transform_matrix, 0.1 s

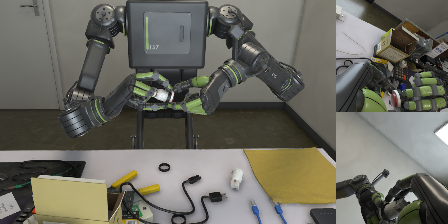R 496 -18 241, 0 98 -22, 1 22 98, 31, tips 16 23 125, 24 69 125, 6 70 125, -10 41 57, -22 42 51. L 499 2 237, -21 -94 -26, -91 8 41, 15, tips 16 -25 124, 15 -66 125, 7 -45 63, -10 -43 56, -22 -42 51. Camera 1144 -31 499, -91 3 -42, 3 100 1
right matrix: -1.000 0.011 -0.004 0.496 -0.002 0.220 0.975 -0.018 0.012 0.975 -0.220 0.241; gripper: 0.031; thumb: 0.016 0.023 0.125; index: 0.024 0.069 0.125; middle: 0.006 0.070 0.125; ring: -0.010 0.041 0.057; little: -0.022 0.042 0.051
left matrix: 0.369 -0.906 -0.207 0.499 -0.320 0.085 -0.944 0.002 0.873 0.414 -0.259 0.237; gripper: 0.015; thumb: 0.016 -0.025 0.124; index: 0.015 -0.066 0.125; middle: 0.007 -0.045 0.063; ring: -0.010 -0.043 0.056; little: -0.022 -0.042 0.051

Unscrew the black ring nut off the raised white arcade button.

right matrix: -0.948 0.320 -0.003 0.496 0.067 0.208 0.976 -0.018 0.313 0.924 -0.219 0.241; gripper: 0.044; thumb: 0.015 0.018 0.125; index: 0.024 0.076 0.125; middle: 0.006 0.078 0.126; ring: -0.010 0.040 0.063; little: -0.022 0.040 0.056
left matrix: 0.111 -0.992 -0.055 0.499 -0.294 0.020 -0.955 0.002 0.949 0.122 -0.290 0.237; gripper: 0.000; thumb: 0.019 -0.050 0.116; index: 0.019 -0.043 0.117; middle: 0.007 -0.045 0.062; ring: -0.011 -0.043 0.056
